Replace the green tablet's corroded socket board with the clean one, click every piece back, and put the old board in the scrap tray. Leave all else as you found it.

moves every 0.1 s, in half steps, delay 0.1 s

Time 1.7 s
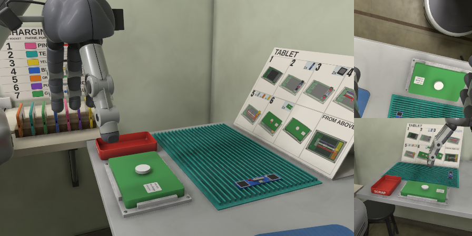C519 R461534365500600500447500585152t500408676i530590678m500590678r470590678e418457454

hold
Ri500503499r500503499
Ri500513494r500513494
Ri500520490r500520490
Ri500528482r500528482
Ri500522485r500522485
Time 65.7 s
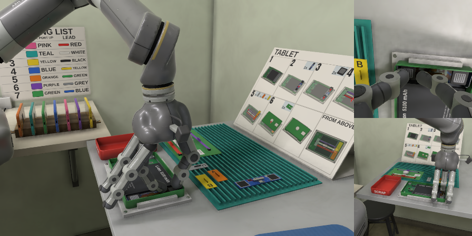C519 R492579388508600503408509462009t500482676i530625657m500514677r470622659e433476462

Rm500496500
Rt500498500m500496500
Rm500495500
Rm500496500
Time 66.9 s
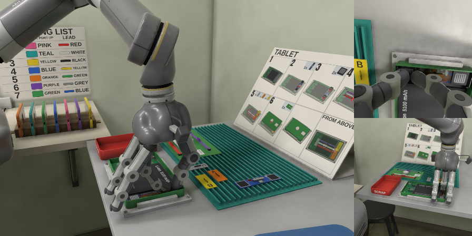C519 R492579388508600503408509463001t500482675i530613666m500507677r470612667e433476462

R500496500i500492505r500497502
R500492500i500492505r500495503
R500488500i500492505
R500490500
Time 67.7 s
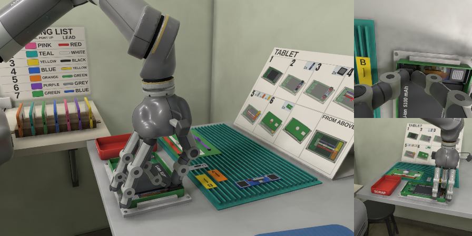C519 R492576388508600503408509462001t500482675i530598675m500507677r470603673e432475462

R500488500i500498501r500495502
R500492500
Ri500497501r500495502
hold
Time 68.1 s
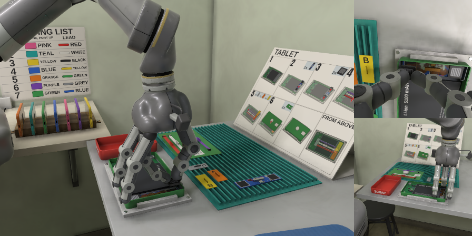C519 R492573388508600503408509462001t500482675i530597676m500507677r470598675e431474462

hold
R506492506500490500500t500534480i500498501m500455465r500497501
R514484514500476500500t500530484i500495502m500461472r500494503
R528482528500460502500t500525488i500492503m500467479r500492503
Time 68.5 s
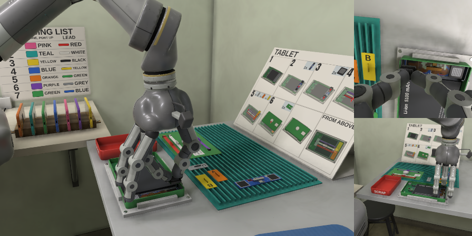C519 R493572389508600503410509457001t500482675i530594677m500507677r470594676e431473461

R540486540500444502500t500519491i500492503m500475485r500491503
R551492551498430502500t500514494i500492503m500482490r500491503e500488484
R557496559498422500500t500508497m500490495r500495502e506494484
R561502563500418500500t500505498i500501500m500495497r500502500e510498482
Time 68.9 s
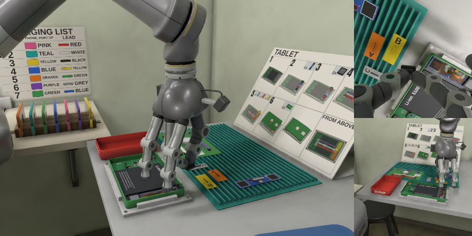C519 R502570398504600505439507421001t500482675i530585680m500507677r470584680e430470458

R559504561500418500500t500504499i500507497m500497498r500508498
R555508557500424500500t500503499i500512495m500498499r500512496
R551512555500430500500t500502499i500514494m500499499r500513494
R543518546500438498500i500514494r500513494
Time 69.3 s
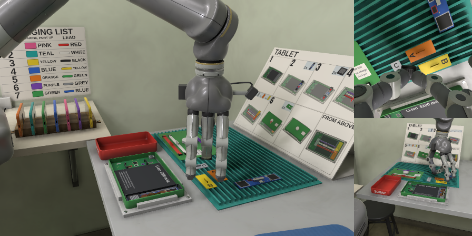C519 R515571412500600506495506400001t500483675i530592677m500508677r470593678e433470454

R536524538500448498500i500512494m500499500r500512494
R524526526498458498500t500501500i500510494m500499500r500510494
R514528516498466498500i500508495r500508495
R506524506500482500500i500507496r500507496
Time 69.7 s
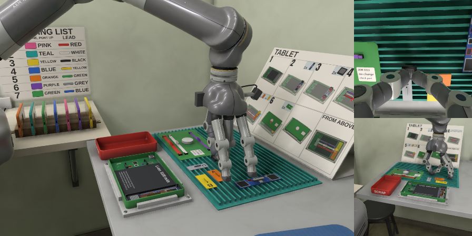C519 R522576419498600504533505406002t500483675i530606670m500508677r470606671e437474452

R502518500502494500500i500505497m500500499r500505496
R500510498i500504498r500503498
Ri500502498r500502498
Rr500503498
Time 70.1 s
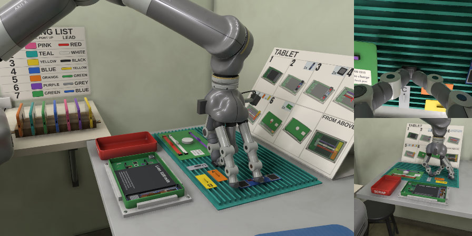C519 R522580419498600505538505408002t500483675i530614666m500509676r470612667e439475451

Ri500503498m500500501
Rt500499500i500502499
Ri500503498m500502501r500503498
R500496500t500497501i500505495m500506501r500507494
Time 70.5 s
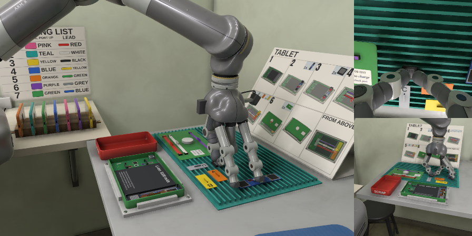C519 R522580419498600505538505408002t500483675i530616664m500509677r470614665e438475451

R498482500500494500500i500509493m500509501r500510492
R494466496500486500500t500497501i500508493
R478458482500468500500t500498500
R460458464500450500500
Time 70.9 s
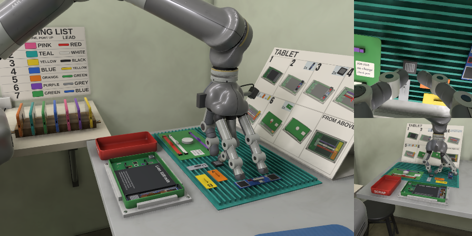C519 R521575419498600505545505411013t500481676i530623658m500517678r470624657e437473450

R441464447502436502500e464446462
R427472437502426502500e458446458
R421484435500424504500e457446454
R419488431500424504500e457450450
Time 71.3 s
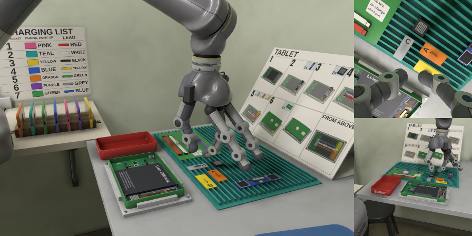C519 R507568407495600504583506445015t500480676i530625657m500518678r470625657e429461442

R421494433500424504500e455456451
R419498433500424504500e452460455
R419498435500424502500e452464457
R423498437500428502500
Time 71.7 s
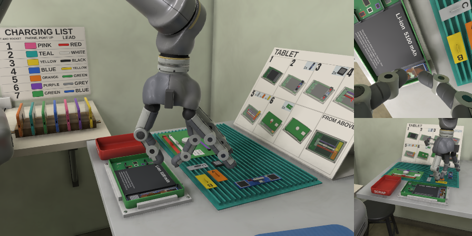C519 R489566392493600500600507500015t500480676i530625657m500518678r470625657e418451431

R439500451498444504500
R460500468498462504500
R482500486498482502500
R494500494
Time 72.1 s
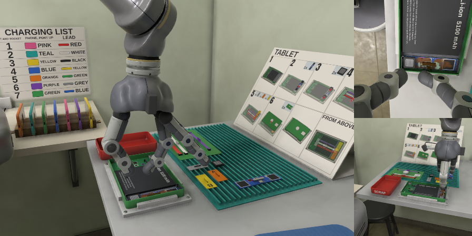C519 R477566382492600497592508537015t500480676i530625657m500518678r470625657e410445424

hold
hold
R500520500
R498542500
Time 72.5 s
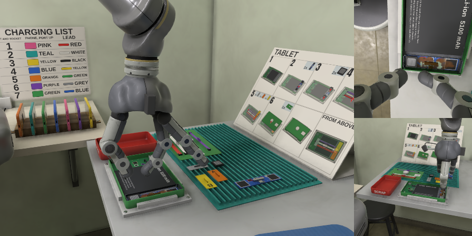C519 R477567382492600496592509537015t500480676i530625657m500518678r470625657e409445424

R500548500
R500542500
R498532500
R500524500
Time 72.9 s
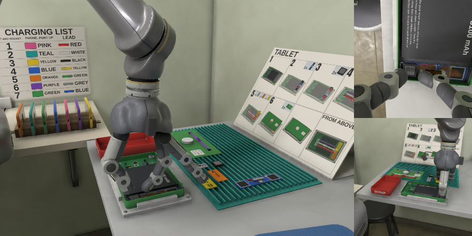C519 R477577382491600496592509537015t500480676i530625657m500518678r470625657e415448425

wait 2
R498506500
Rt500498501m500502501
Rt500502501m500498501
Rt500503501m500497501
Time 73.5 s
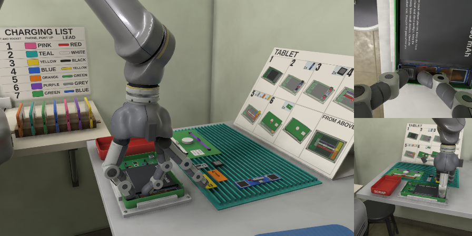C519 R477578382492600496592509537012t500481675i530625657m500517677r470625657e416448425

Rt500504501m500496501
Rt500501500m500496500
Rt500499500m500495500
Rt500498500m500495500
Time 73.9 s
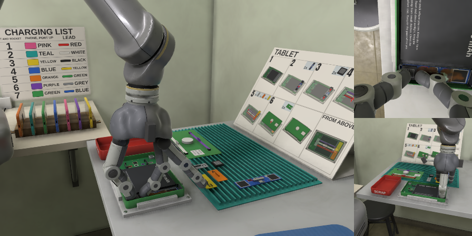C519 R477578382492600496592509537005t500484676i530625657m500513678r470625657e416449425

Rt500499500m500498500
Rt500515494i500497503m500479489r500497502
Rt500529485i500493506m500460473r500494505
Rt500539476i500493506m500449458r500493506
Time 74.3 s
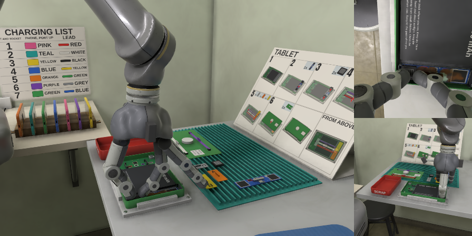C519 R477579382492600496592509537001t500483676i530624657m500508677r470624658e416449425

Ri500492506r500492506
Ri500492506r500492506
Ri500492506r500492506
R500500502i500492505r500492505
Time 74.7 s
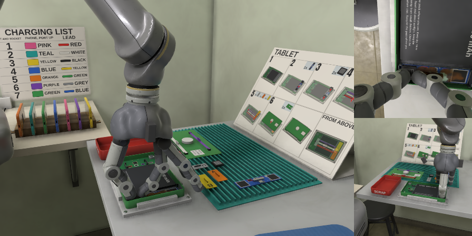C519 R477579382492600496592509537001t500484676i530615664m500508677r470615665e416449425

R500496502i500492505r500492505
R500492502i500492505r500492505
R500488502i500492505r500492505
R500490500i500492505r500492505
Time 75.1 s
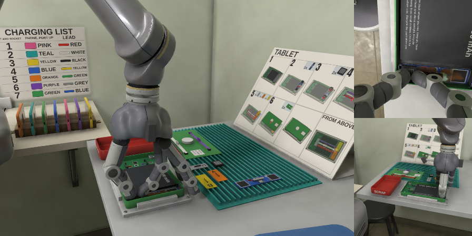C519 R477578382492600496592509537001t500484676i530606671m500508677r470606671e416448425

R500492498
R500490498
R500488500i500498501r500499500
R500488500
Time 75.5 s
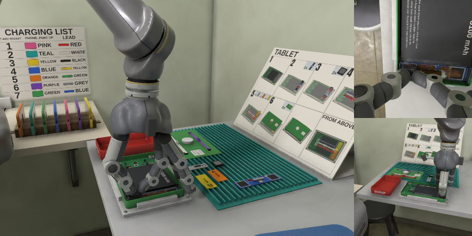C519 R477576382492600496592509537001t500484676i530600675m500508677r470598675e414448424

R500488500
R500492500i500499500r500498500
hold
Rr500497501
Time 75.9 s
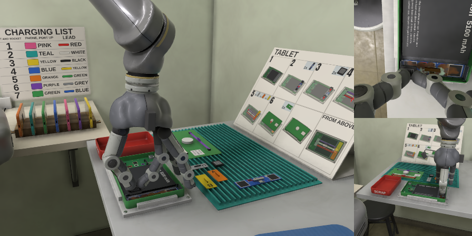C519 R477573382492600496592509537001t500484676i530599675m500508677r470597675e413447424

Ri500498501
R500498500t500537477i500497501m500451461
R510490502t500533481i500495502m500457468r500496502
R524482504t500528485i500494502m500463475r500493503
R548484509t500523489i500492503m500469481r500491503
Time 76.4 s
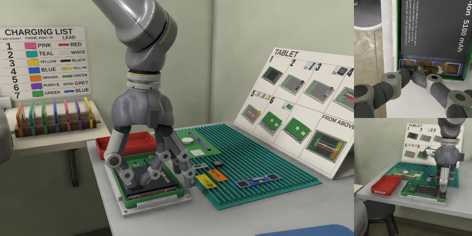C519 R479572382492600496592509537001t500484676i530594677m500508677r470593677e413447424

R570488511502500498500t500518492i500491503m500477487r500491503
R590494513t500512495i500491503m500485492r500493502
R600500515t500507497i500497501m500493496r500499501
R598506517500498498500t500506498i500504499m500495497r500505499
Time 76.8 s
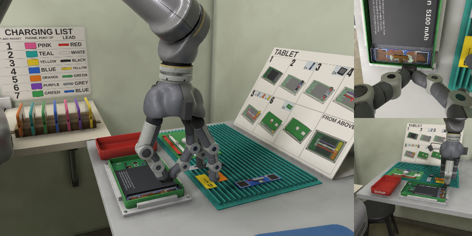C519 R495569385492600497593508537001t500484676i530584680m500508677r470583680e421452425

R590512515500498496500t500505498i500509497m500496498r500510497
R576518513t500504499i500513495m500497499r500512495
R562524511502500496500t500503499i500513494m500497499r500513494e544542504
R544528506i500513494m500498499r500513493e532534504
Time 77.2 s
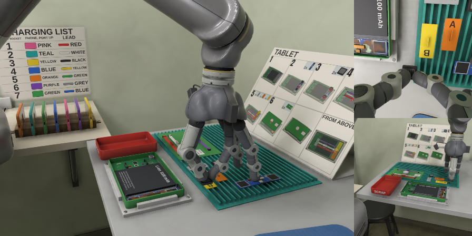C519 R514573388493600497592507538001t500485675i530594677m500509677r470594677e434462426

R526530504t500502499i500511494r500512494
R512526500i500509495m500498499r500510494
R504520500i500507495r500508496
R500510500t500501500i500506496r500506496
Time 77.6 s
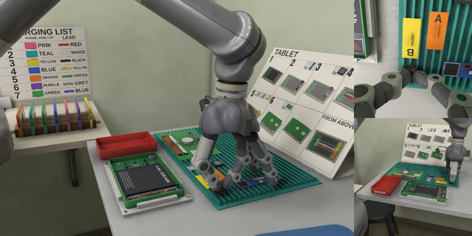C519 R519579389494600498592506538001t500485675i530607670m500510677r470608670e441469426

Ri500505497
Ri500504498m500499500r500503498
Ri500503498
hold
Rt500499500i500503497m500502500r500503498
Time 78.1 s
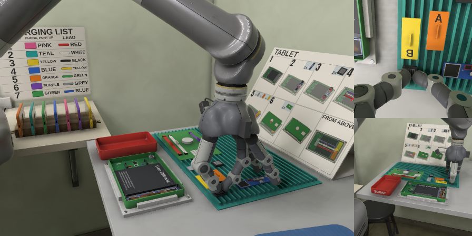C519 R519579389495600498592506538001t500485676i530614666m500509677r470615666e441469426

R498496500t500496500i500508494m500506500r500507494
R498484500t500494500i500510492m500509501r500508493
R494468500m500508501r500505496
R476458498r500505496
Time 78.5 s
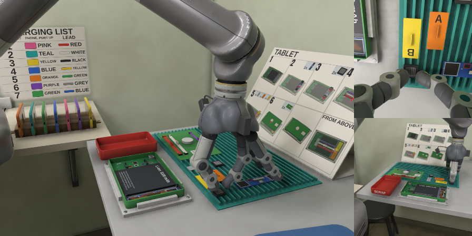C519 R519577389495600498592506538011t500481676i530622659m500516678r470618663e440468426

R452454495r500505496
R426462493r500504497
R408474491
R398488489
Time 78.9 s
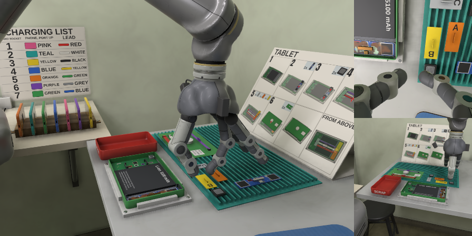C519 R506569388495600498592505538017t500479676i530624657m500519678r470624658e430459426

R402496491
R424500493
R450500495
R476500498
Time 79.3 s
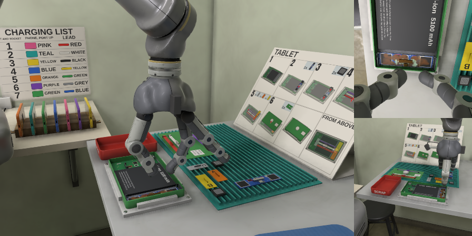C519 R488568386496600498592505538017t500479676i530624657m500519678r470624658e416448425

hold
hold
hold
R500520498
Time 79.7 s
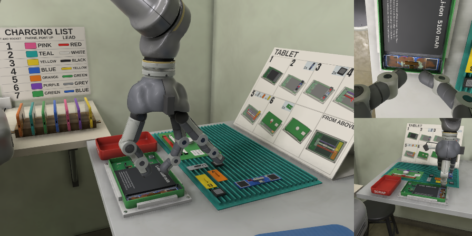C519 R486568386495600498592506538017t500479676i530624657m500519678r470624658e414447425

R498538498500502500500
R498544498
R500538498
R500530500
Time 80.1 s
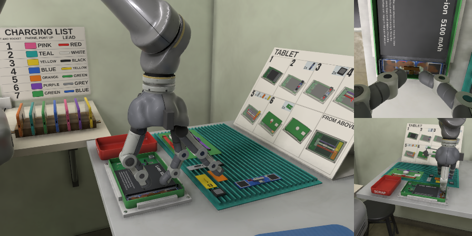C519 R486575385495600498593506537017t500479676i530624657m500519678r470624658e417449425

R500520502
R498510500
hold
hold
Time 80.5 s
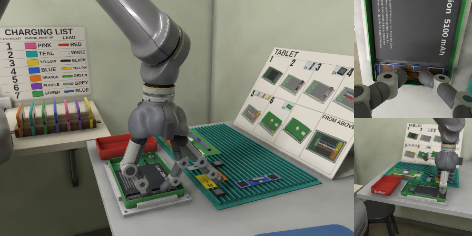C519 R485579385495600498593506537016t500479676i530624657m500519678r470624658e420451425

hold
Rt500505500m500495500
hold
Rm500495500
Rt500505500m500500499
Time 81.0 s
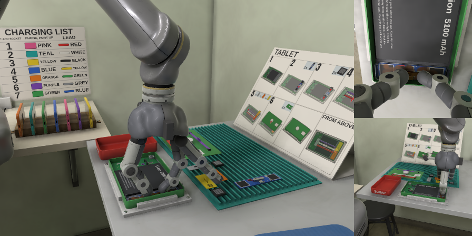C519 R485579385495600498593506537011t500482676i530624657m500516678r470624658e420451425

Rt500505500m500500499
hold
Rt500505500
Rt500501500m500499500
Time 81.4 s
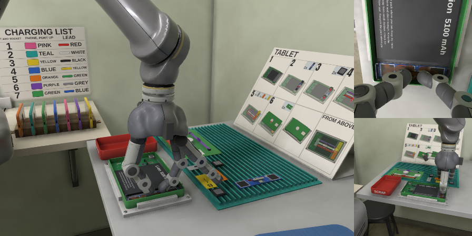C519 R485579385495600498593506537007t500486676i530624657m500517678r470624658e420451425

Rt500503498i500497503m500494498r500499501
Rt500503498i500493506m500492498r500494505
Ri500493506r500492507
Ri500492506r500491507
Ri500492506m500495498r500492506
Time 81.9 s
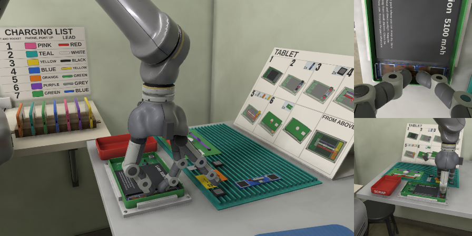C519 R485579385495600498593506537005t500486676i530618662m500514677r470618663e420451425

R500502500i500492506
Ri500492505r500494504
R500500500i500492505r500495503
hold
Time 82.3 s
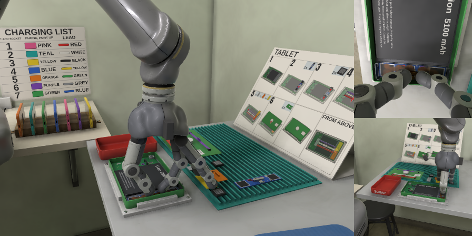C519 R485579385495600498593506537005t500486676i530609669m500514677r470610668e420451425

R500498500i500494503r500496502
R500494500r500495503
R500490500i500496502
R500486502i500498501r500495502
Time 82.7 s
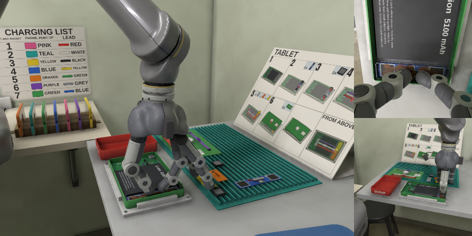C519 R485578385495600498593506537005t500486676i530602673m500514677r470605672e419451425

R500482502
R500478500
R500476500
R500482500
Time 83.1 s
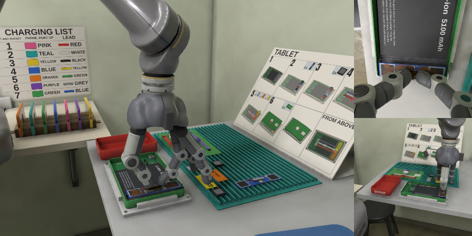C519 R485574385495600498593505537005t500486676i530601673m500514677r470600673e417449425

hold
hold
hold
R510492506m500496499e504502510
R522488512i500502499r500502500
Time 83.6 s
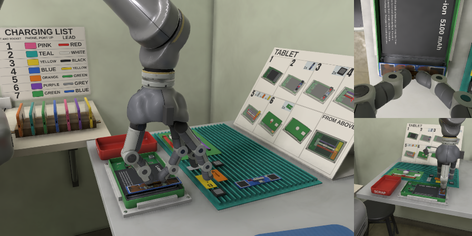C519 R485572385495600498593506537005t500486676i530601673m500514677r470601673e416448425

R542490522t500503499i500503498m500497499r500503499
R558494529i500504498r500504498
R572494539i500505498r500504498
R582496545i500504498m500497499r500504497
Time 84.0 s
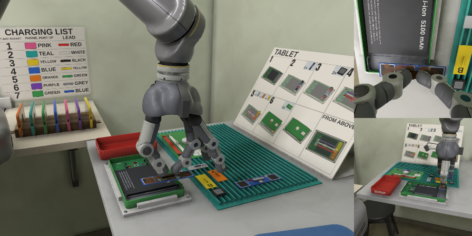C519 R494570390495600498593506537005t500486676i530603672m500515678r470603672e420451427

R587500547t500502499i500503498r500504498
R587504547i500502498
R585506545r500502499
R585506545i500502499r500501499
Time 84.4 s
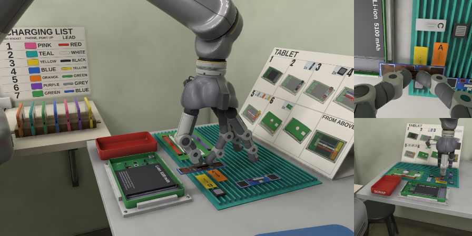C519 R513570400494600498593506537005t500486676i530607670m500515678r470608669e432461431

R580510541i500502499
R570514537m500498499
R558516531
R550518527e532546506
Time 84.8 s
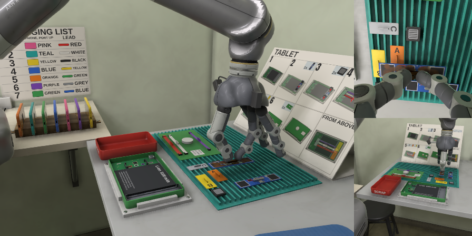C519 R530572409494600498593507537005t500486675i530610668m500515678r470609669e443473433

R536522518e524538508
R522526510500498498500
R510522504
R502518500
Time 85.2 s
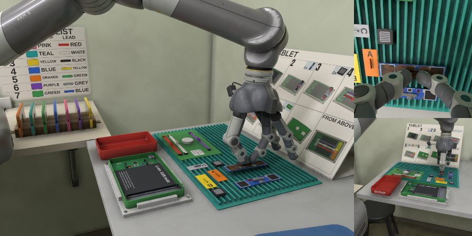C519 R539577413494600498592506538005t500486675i530610668m500515678r470609668e449482434

R500508500
hold
hold
Rt500501499i500502499r500502499
R500496500t500498500i500508495m500501500r500508495
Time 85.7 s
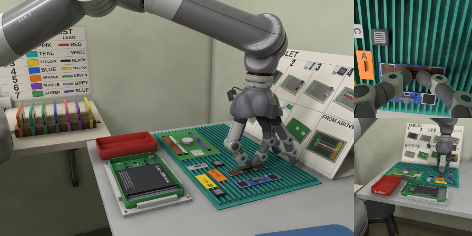C519 R539579414495600498592506538005t500486675i530610668m500515677r470609668e449483434

R500486500t500494500i500513490m500503500r500513490
R500476498t500493501i500512490m500504501r500512490
R502462492i500506495r500508493
R504456482i500503497
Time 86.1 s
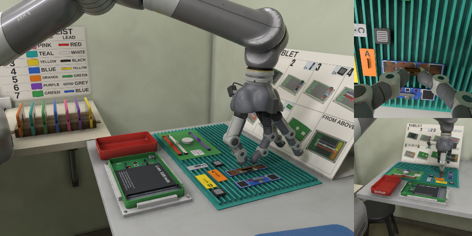C519 R539575413495600498592506538013t500481676i530619662m500517678r470622659e449482434

R510462464i500505496
R517476448t500499500i500504496
R517490452
R510500466i500505496
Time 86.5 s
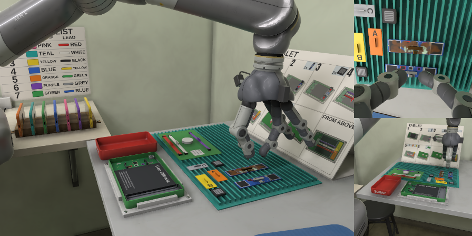C519 R542568405495600498592506538016t500479676i530621660m500518678r470625657e450482429

R504502484
hold
Ri500501499
hold
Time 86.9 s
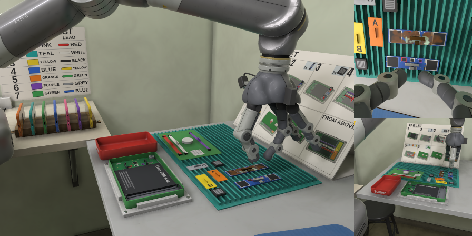C519 R543568402495600498592506538016t500479676i530625656m500518678r470625657e451484426

R500502500
R500518498
R500534496
R500542496
R500538498
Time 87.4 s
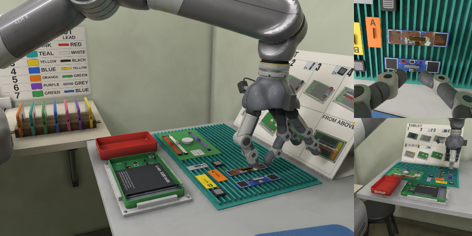C519 R543572401495600498592506538016t500479676i530625657m500518678r470625657e452485426

R500530498
R500520500
R500510500
hold
